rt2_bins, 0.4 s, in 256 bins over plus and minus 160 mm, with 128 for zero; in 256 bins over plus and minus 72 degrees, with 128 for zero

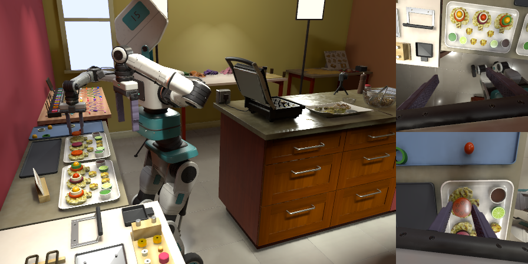R 388 -297 62, 0 0 -100, -91 40 0, 51. L 330 340 277, 0 0 -100, 0 -100 0, 128. Base. Camera 749 1414 648, -54 -77 -34, -82 57 0

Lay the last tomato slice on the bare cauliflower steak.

0 128 128 114 128 128 128 153 128 128 128 128 128 128 0 128 128 128
